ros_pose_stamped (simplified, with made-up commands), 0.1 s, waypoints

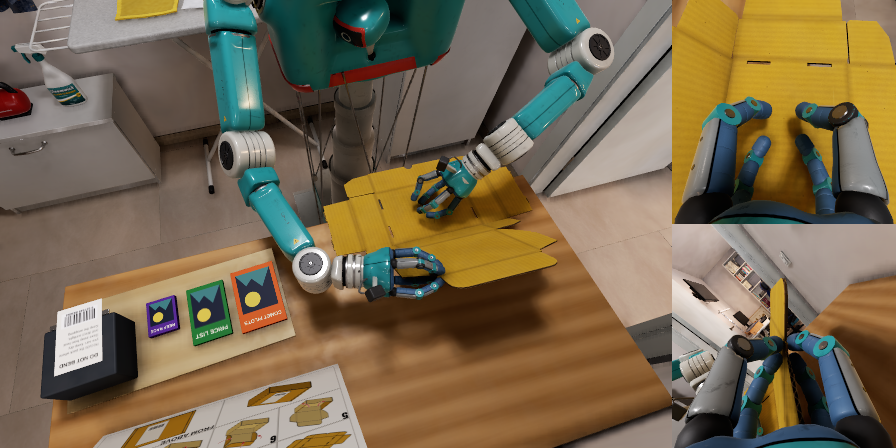R 622 -74 141, 35 93 8, 5 7 -100, 9, tips 0 -10 122, 12 0 123, 0 12 121, -11 0 121. L 429 13 28, 2 -71 -71, -72 -50 48, 38, tips 0 24 123, 24 0 123, 0 -28 124, -25 0 124. Base. Camera 781 -302 708, -47 14 -87, 30 95 -1
right_pose: {position: {x: 0.6219, y: -0.0743, z: 0.1409}, orientation: {x: -0.668, y: 0.115, z: -0.141, w: 0.722}}
right_gripper: {position: 0.0092}
right_thumb: {thumb_x: 0.0000, thumb_y: -0.0102, thumb_z: 0.1222}
right_index: {index_x: 0.0120, index_y: 0.0000, index_z: 0.1232}
right_middle: {middle_x: 0.0000, middle_y: 0.0124, middle_z: 0.1209}
right_ring: {ring_x: -0.0108, ring_y: 0.0000, ring_z: 0.1214}
left_pose: {position: {x: 0.4286, y: 0.0126, z: 0.0276}, orientation: {x: 0.851, y: -0.359, z: 0.158, w: 0.348}}
left_gripper: {position: 0.0385}
left_thumb: {thumb_x: 0.0000, thumb_y: 0.0236, thumb_z: 0.1231}
left_index: {index_x: 0.0242, index_y: 0.0000, index_z: 0.1231}
left_middle: {middle_x: 0.0000, middle_y: -0.0282, middle_z: 0.1239}
left_ring: {ring_x: -0.0254, ring_y: 0.0000, ring_z: 0.1244}
base: {forward: 0.0000, left: 0.0000, turn_left: 0.000}

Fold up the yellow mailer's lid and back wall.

right_pose: {position: {x: 0.6210, y: -0.0867, z: 0.1360}, orientation: {x: -0.667, y: 0.112, z: -0.142, w: 0.722}}
right_gripper: {position: 0.0417}
right_thumb: {thumb_x: 0.0000, thumb_y: -0.0292, thumb_z: 0.1232}
right_index: {index_x: 0.0340, index_y: 0.0000, index_z: 0.1222}
right_middle: {middle_x: 0.0000, middle_y: 0.0324, middle_z: 0.1229}
right_ring: {ring_x: -0.0308, ring_y: 0.0000, ring_z: 0.1224}
left_pose: {position: {x: 0.4230, y: 0.0150, z: 0.0144}, orientation: {x: 0.855, y: -0.357, z: 0.145, w: 0.348}}
left_gripper: {position: 0.0434}
left_thumb: {thumb_x: 0.0000, thumb_y: 0.0238, thumb_z: 0.1237}
left_index: {index_x: 0.0242, index_y: 0.0000, index_z: 0.1235}
left_middle: {middle_x: 0.0000, middle_y: -0.0326, middle_z: 0.1260}
left_ring: {ring_x: -0.0386, ring_y: 0.0000, ring_z: 0.1265}
base: {forward: -0.0001, left: -0.0001, turn_left: 0.001}
